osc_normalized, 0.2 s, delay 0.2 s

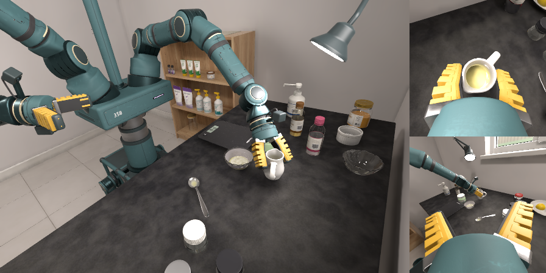R 443 -319 291, 75 65 -9, 66 -75 5, 87. L 797 -15 84, 58 -42 -70, -59 -80 -1, 48. Camera 959 -457 459, -58 62 -52, 77 63 -10

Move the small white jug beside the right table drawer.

[0.000, 0.000, 0.000, 0.000, 0.000, 0.000, -1.00, -0.193, -0.210, 0.006, 0.010, -0.003, -0.183, 0.13]
